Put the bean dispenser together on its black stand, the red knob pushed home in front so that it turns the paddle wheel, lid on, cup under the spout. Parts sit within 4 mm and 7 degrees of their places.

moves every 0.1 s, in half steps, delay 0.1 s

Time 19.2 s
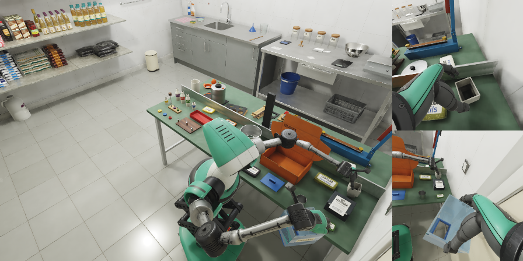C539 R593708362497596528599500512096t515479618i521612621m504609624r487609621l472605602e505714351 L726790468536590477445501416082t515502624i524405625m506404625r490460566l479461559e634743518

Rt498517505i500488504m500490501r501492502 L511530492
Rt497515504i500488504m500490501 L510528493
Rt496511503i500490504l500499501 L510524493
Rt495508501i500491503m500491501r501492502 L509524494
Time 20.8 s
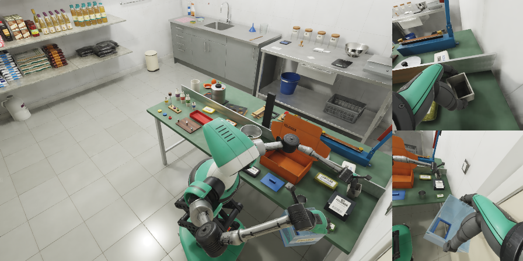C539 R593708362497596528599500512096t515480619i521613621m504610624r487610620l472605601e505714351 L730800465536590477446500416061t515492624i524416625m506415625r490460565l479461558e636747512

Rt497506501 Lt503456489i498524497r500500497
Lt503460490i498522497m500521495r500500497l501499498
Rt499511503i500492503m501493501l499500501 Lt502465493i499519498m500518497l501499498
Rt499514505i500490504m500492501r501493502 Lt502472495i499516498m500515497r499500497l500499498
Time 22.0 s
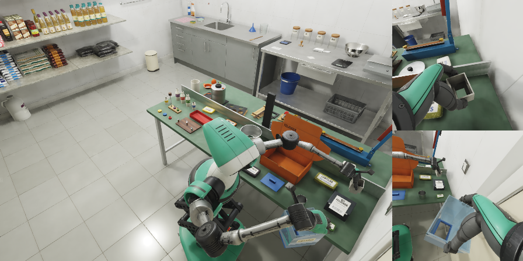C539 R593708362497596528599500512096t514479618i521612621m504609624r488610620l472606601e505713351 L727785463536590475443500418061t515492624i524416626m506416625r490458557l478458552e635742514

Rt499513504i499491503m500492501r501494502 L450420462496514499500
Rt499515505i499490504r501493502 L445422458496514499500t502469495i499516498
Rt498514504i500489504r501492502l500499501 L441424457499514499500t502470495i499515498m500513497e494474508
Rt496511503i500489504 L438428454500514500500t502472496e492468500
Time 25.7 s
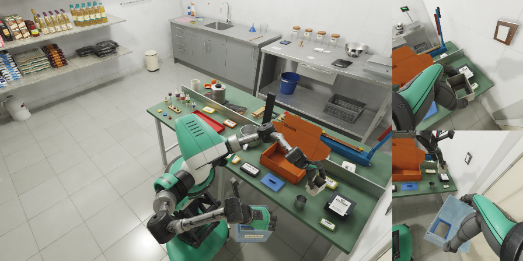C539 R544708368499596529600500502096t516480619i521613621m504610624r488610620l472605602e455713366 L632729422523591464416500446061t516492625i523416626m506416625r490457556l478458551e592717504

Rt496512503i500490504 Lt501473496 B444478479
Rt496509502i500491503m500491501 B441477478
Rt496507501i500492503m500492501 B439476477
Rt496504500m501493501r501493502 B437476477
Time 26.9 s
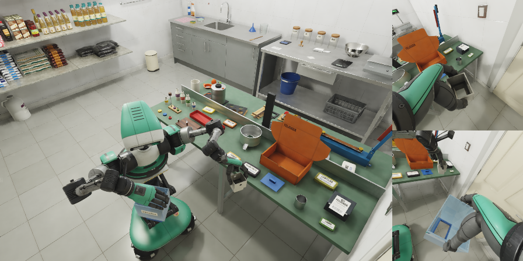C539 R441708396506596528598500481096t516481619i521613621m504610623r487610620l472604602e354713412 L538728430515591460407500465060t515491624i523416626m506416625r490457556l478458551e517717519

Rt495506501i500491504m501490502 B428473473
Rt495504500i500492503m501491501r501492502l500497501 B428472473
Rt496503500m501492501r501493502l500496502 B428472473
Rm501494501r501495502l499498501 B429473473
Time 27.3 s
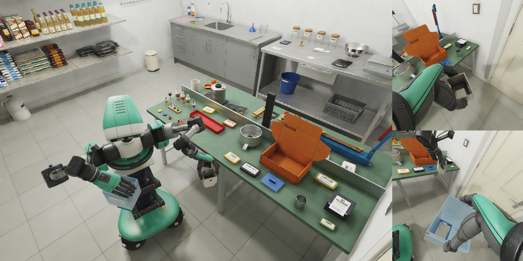C539 R404708412508596527596500473096t515480619i521613621m504610624r487610620l472604602e318713435 L504728438512591459404500472060t515491624i523416626m506416625r490457556l478458551e489717528

Rt497508502l499501500 B430473474
Rt498514504i500491503m500493501r501495502 B431473474
Rt498516505i500490504m500492501r501493502l500498501 B432473475
Ri500489504m500491501r501491502l500496502 B433474475
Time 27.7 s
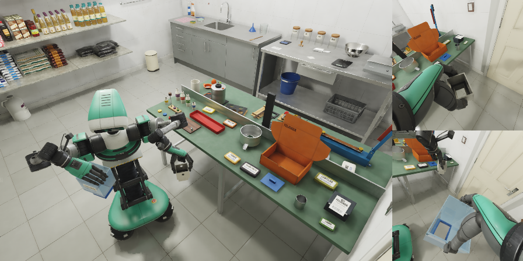C539 R368708431510596527594500466096t515480618i521612621m504610624r488610621l472605602e285713461 L470728449509591458402500480060t515491624i523416626m506416625r490457556l478458551e463717540

Rt497512503 B435475476
Rt496509502i500491503m501492501l500499501 B437476476
Rt495505501i500492503m501493501r501493502 B439476477
Rt495503500i500493503m501494501 B441477478
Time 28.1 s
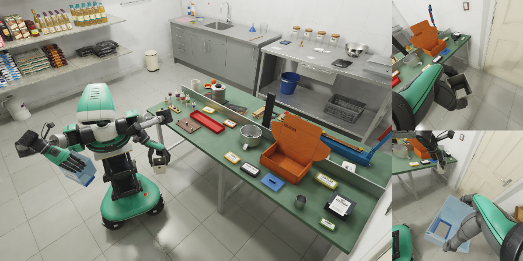C539 R337708451512596526591500459096t516481619i521613621m504610624r487610620l472604602e257713486 L440728462506591458401500487060t515491624i523416626m506416625r490457556l478458551e440717552

Ri500492503m501493501r501494502l500497502 B444478480
Rt497504500 B447479480
Rt498506502 B449480481
Rt498511504i500493503m500494501r500494502l499497502 B452481482
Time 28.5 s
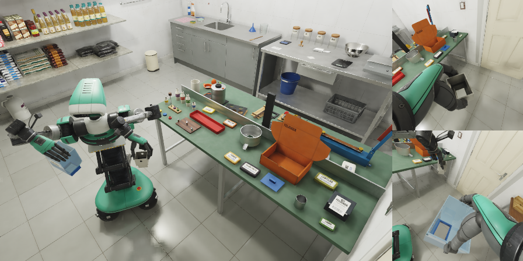C539 R311707470514596525589500453096t514478618i521611622m504609624r488609621l472603603e234713510 L415728474503591458400500493060t515491624i523416626m506416625r490457556l478458551e420717565

Rt499514505i500491503m500493501r500493502 B455482484
Rt498513504 B459484484
Rt497509502i500492503m501493501r501492502 B462485486
Rt495504500i500493503m501494501l500498501 B465486487
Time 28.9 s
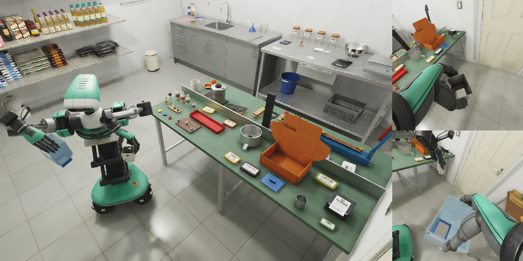C539 R292707486515596524586500449096t517480619i521613621m504610624r487610621l472603603e216713530 L395728485501591458400500498060t515491624i523416626m506416625r490457556l478458551e405717575

Rt495502500r501493502 B469487489
Rt495502500r501494502 B473489489
Rt496505501l500501499 B477491491
B480492493
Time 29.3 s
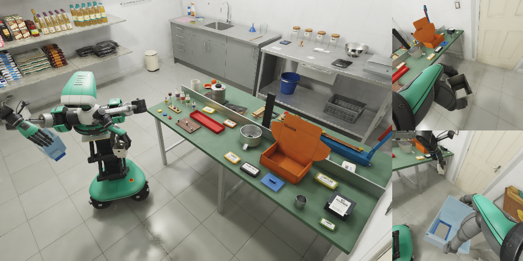C539 R278707498516596524584500446096t515478618i521611622m504609624r487609621l472602603e204713545 L382728494499590457400500502060t515491624i523416626m506416625r490457556l478458551e395717583

Rt498509503 B484494494
Rt498511503i500493502m500494500l499501499 B488495495
Rt498512504m500494501 B492497497
Rt498510503r501493502
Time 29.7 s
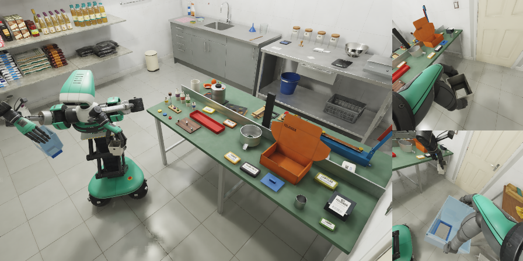C539 R272707505516596523583500444096t515479618i521612622m504610624r487609621l472604602e198713553 L375728498498591457400500504060t515491624i523416626m506416625r490457556l478458551e390717588

Rt498511503i500491503m501492501r501492502l500499501 B498500499
Rm501491501 Lt503473496i500514498 B495501498
Rt497509502 B490502497
L498494507499500499500 B485503496
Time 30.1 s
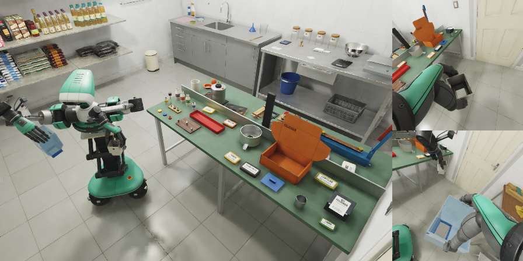C539 R271708505516596524583500444096t516480619i521612621m504610624r487610621l472605602e197714555 L374729498498591458400500504060t515491624i524416626m506416625r490457556l478458551e389717589

Ri500491503 Lt502474497 B480504494
B476505492
Rt496510503l500499501 Lt501475497i499513499m499511498 B471506491
Rt496511503i500490504 B467507490
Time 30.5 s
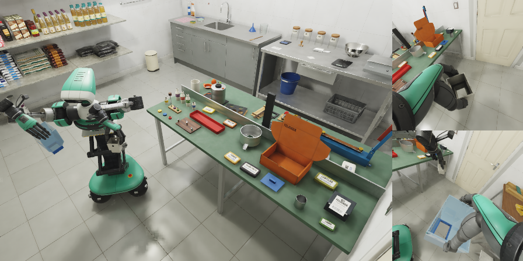C539 R269708514517596523582500443096t516480619i521612621m504610624r487610621l472604602e196713565 L372728506498590457400501506060t516492625i524416625m506416625r490457556l478458551e388717595

B463508488
Rt496510503i500491504l500496502 B459508487
Rt496508502i500491503 B454509486
Rt496506501i500492503m500493502l500497501 L499498504 B451510485
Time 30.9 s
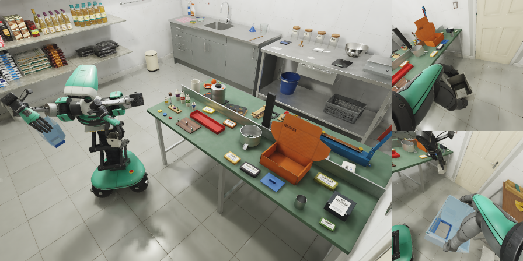C539 R265708530517596523580500440096t516480619i521613621m504611624r487610621l472604603e194713583 L368728518496591458400501509061t515492625i524416625m505416625r490457556l478458551e387717607

Rt496503499i500493502m500494501r502493502l500501500 B448511483
Rt496502499l500502499 B444512482
Rt497504501r501494502 B441513481
Rt498511504i500492503m500493501r501493502l499499501 B438514481
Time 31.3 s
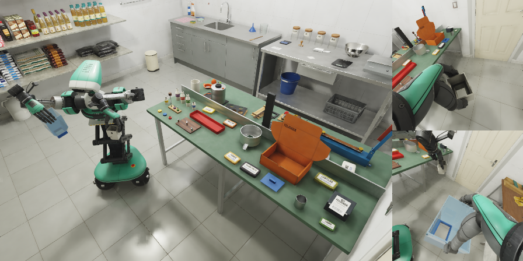C539 R260708554518596522577500436096t514479618i521611621m504609624r488609621l472604602e192713611 L362729537494591458401501514061t515492625i524416625m505416625r490457556l478458551e386717625

Rt499519506i500488504m500490501r501492502l499497502 B436514480
Rt499520505 B433514479
Rt498516504l500496502 B431515478
Rt496512503i500489504m501490502 B429515478
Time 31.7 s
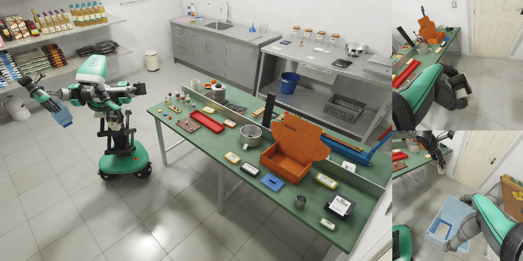C539 R256708584520596521573500432096t516481619i521612621m504610623r487610621l472604603e191713644 L357728560492590458402501520061t515492625i524416625m505416625r490457556l478458551e386717647

Rt494508501i500490504m501490502l500498501 B428516477
Rt493505500i500492503m501491501r501492502l500501500 B427516477
Rt494503500m501492502 B426516477
Rr501493502l500498501 B425516477
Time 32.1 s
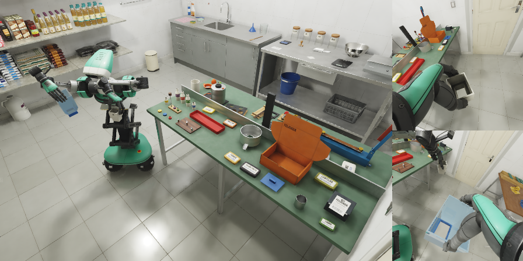C539 R253708617521596519568500427096t516480619i521612621m504610624r487610621l472604602e193713681 L352728587489590459404501527061t515492625i524416625m505416625r490457556l478458551e387717671

Rt497509503i500493503l499496502 B425517476
Rt498511504i500493503m500493501l499498501 B425517476
Rt498510503l499500500 B426516477
Rt498507501i500493502l499502499 B427516477
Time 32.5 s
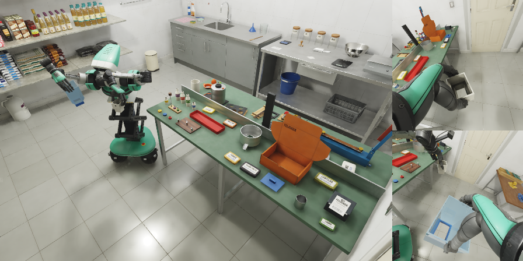C539 R253708652522596518563500422096t515479619i521612621m504610624r487609621l473600604e197713720 L349728615486590460406501533061t515492625i524416625m505416625r490457556l478458551e390717696

Rt497503500i500494502m500494501 B427516477
Rt497501499r501495502 B428516477
Rt497505501i500494502 B430515478
Rt498514504i500491503m501493501r501494502 B432515478
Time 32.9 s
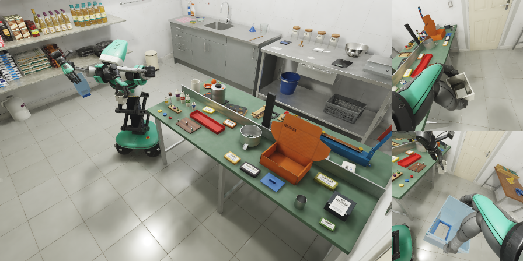C539 R255708686524596516557500418096t515478617i521611622m504609624r488609621l472602604e204714758 L349728642484590461408501540061t515492625i524416625m505416625r490457556l478458551e395717721

Rt498515505i500490504m501492501l499501500 B434514479
Rt498516505r501493502 B437513480
Rt497512503i500489504m500490501r501492502l499499500 B439513481
Rt497509502i500491503m500492501l499500500 B442513482
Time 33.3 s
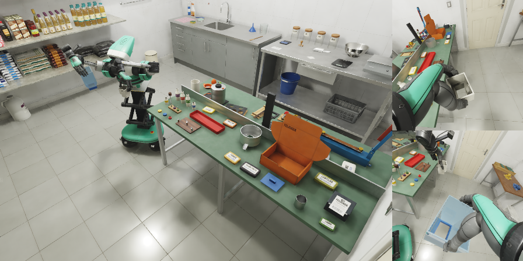C539 R259707717524596515552500415096t516481619i521613621m504610624r487610621l472603603e212713792 L350728667481590462411501545061t515492625i524416625m505416625r490457556l478458551e401717742

Rt496504500i500493502m501493501l499502499 B445512483
Rt496501499m501494501r501492502 B449510484
Rm501493501r501493502l499500500 B452510485
Rt497508502i500493503m500493501l500498501 B456509486
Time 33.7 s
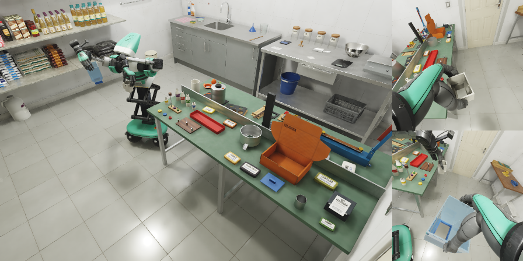C539 R264707742525596513548500412096t515479618i521611621m504610624r488609621l471605602e221713819 L352728688479590463413501550061t515492625i524416625m505416625r490457556l478458551e407717760

Rt498517505i500490503m500491501 B460508487
Rt498519506i500488504r501493502 B464507489
Rt498517505i500489504 B469507490
Rt497514504 B473506492
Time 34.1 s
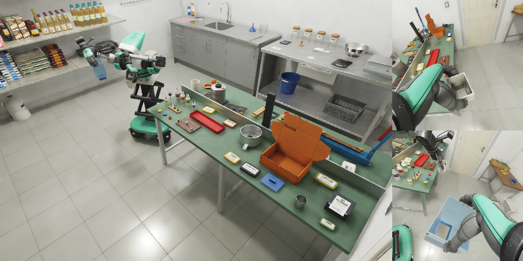C539 R268707761526596512544500410096t515480619i521611621m504610624r488610621l471604602e228713839 L354728703478590464415501553061t515492625i524416625m505416625r490457556l478458551e412717773

Rt496511503i500490504m501491502 B478505493
Rt495507501i500492503m501492501l501500500 B482503494
Rt495503499i500493502m501493501r501492502 B487502495
Rt496500498i500494502m501495501r501493502 B491502498
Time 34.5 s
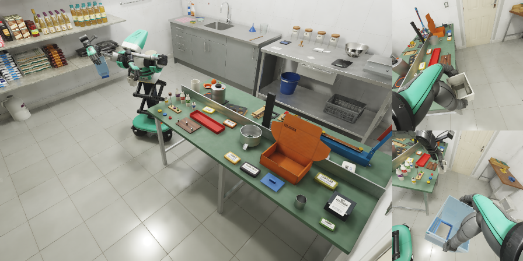C539 R271707771526596512542500409096t516480619i521613621m504611624r488610621l472604602e233713851 L356728712477590464417501555061t515492625i524416625m505416625r490457556l478458551e415717781

Rm500495501r501495502l500499501
Rt499508503i500494502m500494501 B498501500
Rt499516505i499489503m500491501r500493502l499498501 B498502499
Rt499518506i499489504l499497502 B495505499
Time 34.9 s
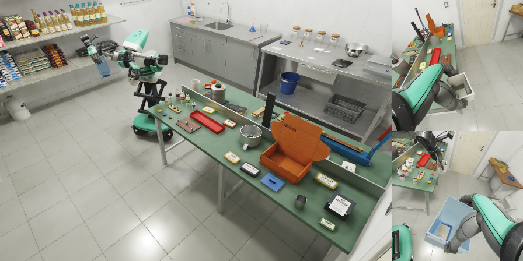C539 R272707773526596512542500409096t514479617i521611621m504609624r488610621l472604602e234713853 L356728714477590464417501555061t515492625i524416625m505416625r490457556l478458551e416717782

Rt497516504 B492508499
Rt495513503i500488504l500501500 B489510499
Rt494509501i500490503m501492501l500499500 B487512499
Rt493504500i501492503m501493501r502492502 B485514499
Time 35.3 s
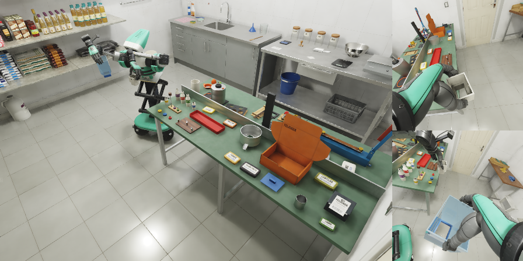C539 R275708775526596512541500409096t518481620i520613621m503611624r487610621l472603603e238713855 L359728715477590464417501556061t515492624i524416625m505416625r490457556l478458551e419717784

Rt493502499i501493503 B483516499
Rt494506501i500492503m501491501l499502499 B481517498
Rt496513503i500491503r501494502 B479520498
Rt498516505i500491503m501492501 B477522498
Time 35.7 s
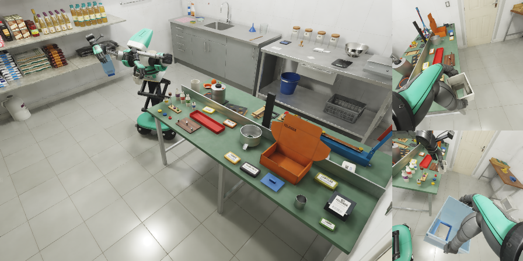C539 R283708780526596512541500409096t514478618i521611622m504609624r488609621l472601604e247713860 L367729720477591464417501556061t515492625i524416625m505416625r490457556l478458551e427717788

Ri500490504r501493502 B474524498
Rt498514504i500489504m501490502l499500500 B472525497
Rt498512503i500489504 B471528497
Rt497507501i500492502m501492501 Lt501475497i498513499m501511498 B469529497
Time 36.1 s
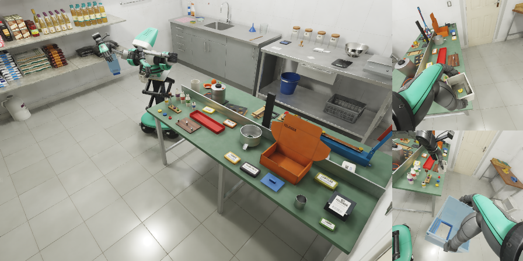C539 R295708787526596511541500409096t515481619i521612621m504611624r488611621l472603603e259713868 L379729726476591465418501557061t515492625i524416625m505416625r490457556l478458551e440717794

Rt496503499i500493502m501493501 B467531497
Rt496500499i500494502m501494501r501492502 B465532497
Rt496504501i500494503m500493502 B464534497
Rt498514504i500491503m500492501 B462536496
